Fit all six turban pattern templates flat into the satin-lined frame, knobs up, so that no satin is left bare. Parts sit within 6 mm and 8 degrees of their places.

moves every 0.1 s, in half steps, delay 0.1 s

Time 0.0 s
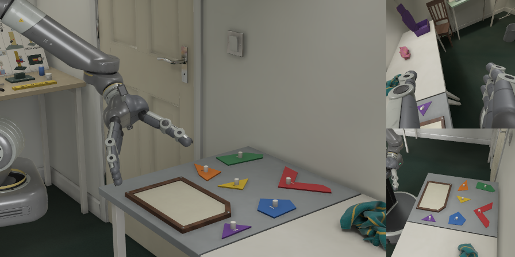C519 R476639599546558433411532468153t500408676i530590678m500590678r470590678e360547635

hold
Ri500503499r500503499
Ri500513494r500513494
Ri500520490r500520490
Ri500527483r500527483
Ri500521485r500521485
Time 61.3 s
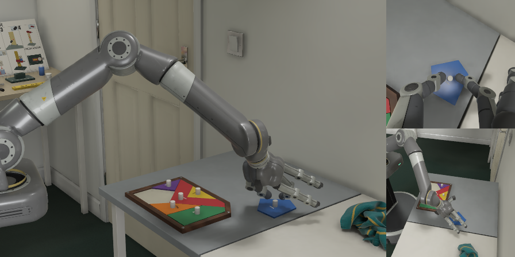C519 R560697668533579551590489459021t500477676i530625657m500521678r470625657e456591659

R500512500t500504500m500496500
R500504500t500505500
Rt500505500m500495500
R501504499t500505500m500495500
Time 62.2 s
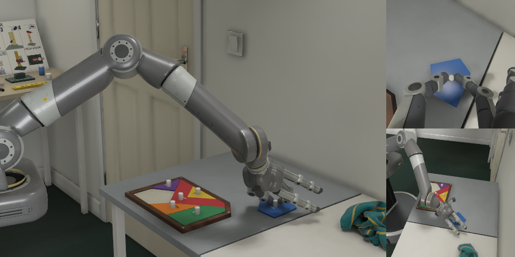C519 R560700668533579551590488459010t500484676i530623658m500517678r470623658e457593659

R499498499t500521490i500492506m500466482r500492506
R499480499i500492506r500492506
R496456501t500518492i500492505m500469485r500492506
R483434505500508500500t500513495i500492505m500477490r500492505
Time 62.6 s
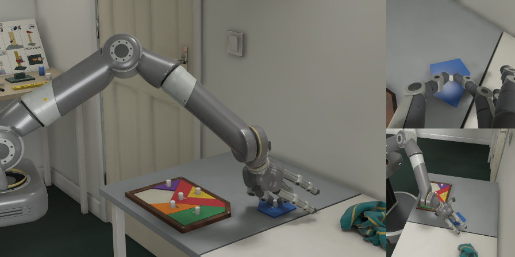C519 R560698668533579551590489459008t500485675i530613666m500516678r470614666e456592659

R464428509500516500500t500510496i500492505m500482493r500492505
R449446515500524500500t500512495i500492505m500479491r500493504
R441474516500532500500t500515494i500492504m500475489r500493504
R437492518500536500500t500517492i500494503m500472486e426450541
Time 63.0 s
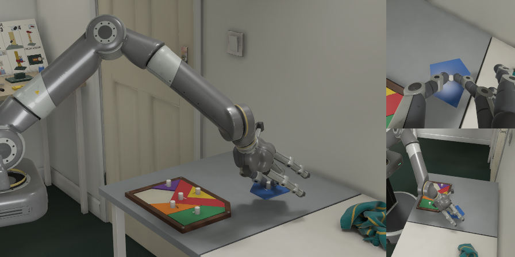C519 R553685669539579547585488449009t500484675i530603672m500516678r470604672e445579662

R436498516500538500500t500519491i500495502m500469484
R437500518499538501500t500521490i500496502m500466482r500498501
R440500515499536501500
R439500516500536500500
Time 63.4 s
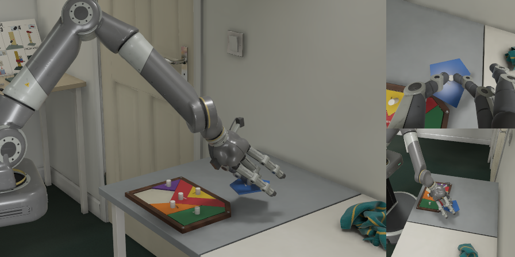C519 R540684673551579534567488427008t500484675i530596676m500516678r470599675e429569670

R439500516500536500500r500499500
R439502516499536501500
R439502516499536501500r500498500
R439500516500538500500r500497501
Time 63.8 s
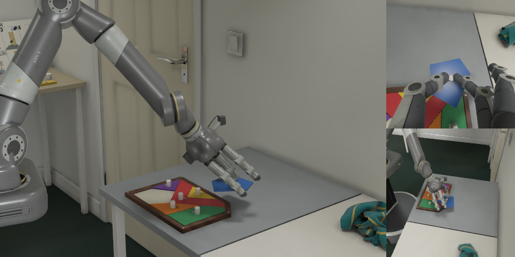C519 R526684675558579519544489411008t500484675i530595676m500516678r470598675e414562673

R440502518500536500500e457476483
R451502515499530501500e485472449
R461500511499524501500e499476441
R466500510500522500500e497484462
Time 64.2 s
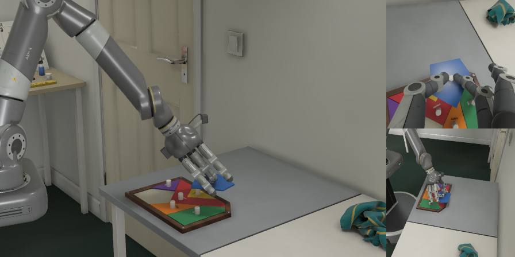C519 R513684678561579503519489402008t500484675i530595677m500516678r470595676e404557669

R458500514500526500500
R449502515500532500500
R441502516500536500500
R440502518500536500500
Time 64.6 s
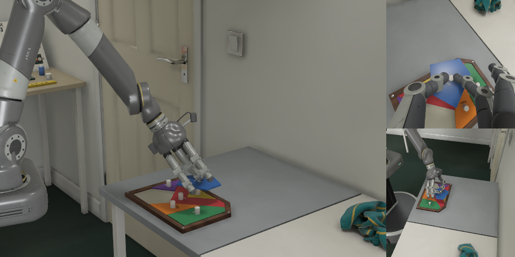C519 R504684680561579490498489401008t500484675i530595677m500516678r470595676e402554664

R440500518499536501500
R440500518499538501500
R439502516500536500500
R434504517500534500500
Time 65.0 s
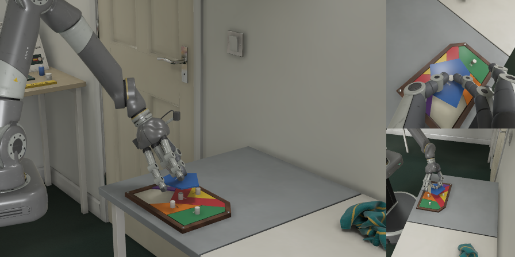C519 R490684683555579473471489405008t500484675i530595677m500516678r470595676e397554667

R434510517500528503500
R439520516500516503500
R454528512
R476530506
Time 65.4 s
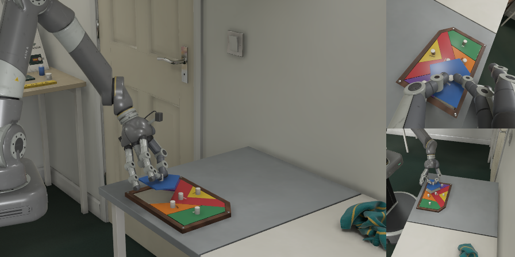C519 R476686686549579463453489413008t500484675i530595677m500516678r470595676e394555671

R494522503500500500500t500518492m500470485r500499501
Rt500513494i500498501m500478490r500497501
Rt500509497m500484494
Ri500499500r500499500
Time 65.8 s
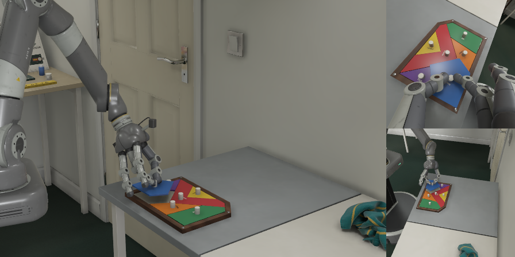C519 R473691687549579463452489413009t500484675i530594677m500516678r470594677e394557675

R500500500
R500508500t500510496i500501499r500502499
R503520500500502500500
R503526500
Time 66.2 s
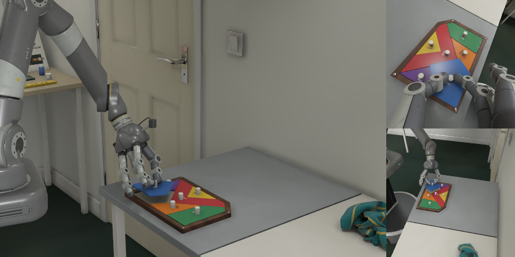C519 R473691687549579463452489413010t500483676i530593677m500516678r470593677e394557675

R503522500499500499500
R500516497
R500512500500500500500
R499510499
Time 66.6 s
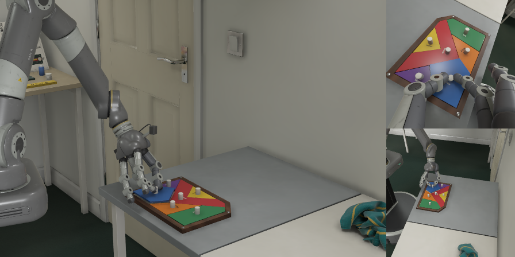C519 R473696687549578462452488413009t500483676i530594676m500516678r470594676e395560680

hold
R497502500
R499502501
R500502500
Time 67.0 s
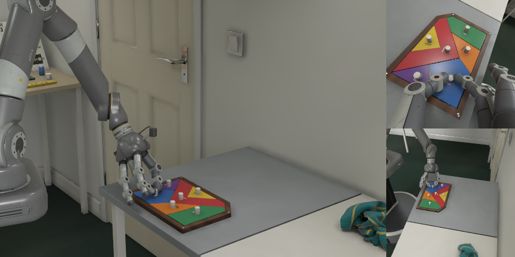C519 R473698687549579462452488413009t500483676i530594676m500516678r470594676e396561681

Rt500511495i500501500m500482492
R500502500t500513494m500478490
Rt500515493m500475488
Rt500516493m500473487
Rt500508497m500487495
R500500500t500499500m500500501
Rt500498500m500502500
R500500500t500501500m500499500
R500498500t500499500m500500499
R500496500t500497500i500502499m500502500r500502499
R500494500t500488500i500514492m500510499r500514493
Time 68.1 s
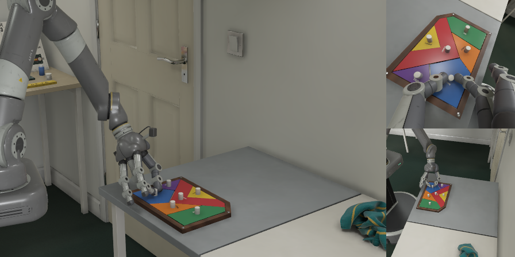C519 R473697687549579462452488413013t500482676i530595676m500518678r470594676e395561681

R500492500i500517491r500520489
R501482499t500493500i500516490m500506500r500517490
R501470499i500515490m500501500r500514490
R493448504i500513490r500511491
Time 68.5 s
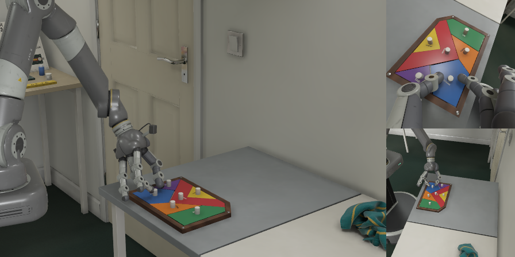C519 R473694687549579462452488413032t500472676i530613666m500527678r470613666e395559679

R478428512t500499500m500501500r500509493
R464424520t500490500m500509500
R454432527i500504496
R452446528
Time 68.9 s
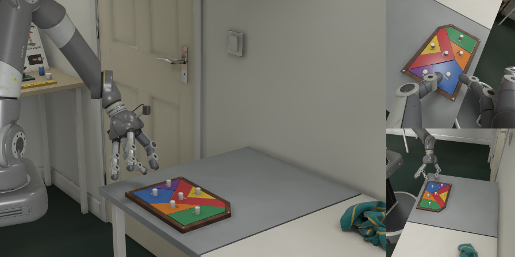C519 R466678691549579463452489413045t500465676i530621660m500533678r470624657e389552664

R459460524
R474476516t500499500i500505496
R490490507
Ri500502498
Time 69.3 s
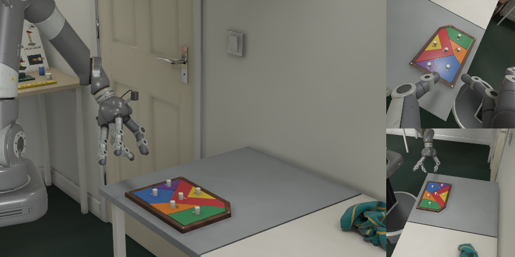C519 R460672695549579462452489413050t500462676i530624658m500535678r470624657e386550660

hold
hold
hold
hold
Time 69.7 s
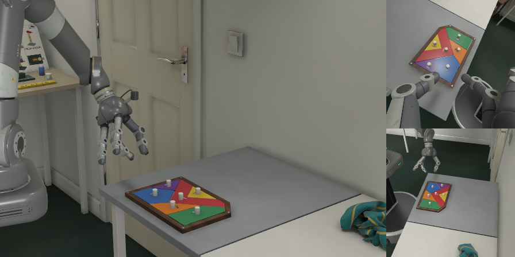C519 R460672694549579462452488413050t500462676i530624657m500535678r470624657e386550660

hold
hold
hold
hold
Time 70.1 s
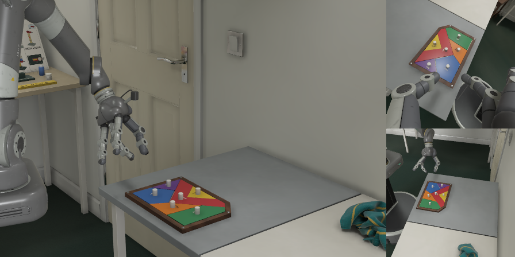C519 R460672694549579462452488413050t500462676i530624657m500535678r470624657e386550660

done
